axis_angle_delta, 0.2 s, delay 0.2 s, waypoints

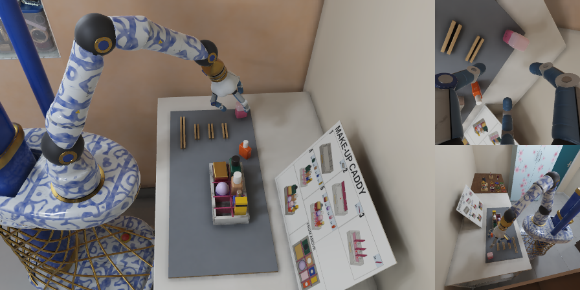R 490 351 140, 37 23 -90, 85 31 43, 79, tips 0 -47 147, 41 24 147, -41 24 147. Base. Camera 592 -624 1049, -11 65 -76, 98 18 2

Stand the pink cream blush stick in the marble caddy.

position: 0.7 6.6 -2.0; rotation: -0.94 0.32 0.10 6.0; gripper: 7.9; index: 0.0 0.0 0.0; middle: 0.0 0.0 0.0
base: 0.0 0.0 0.0
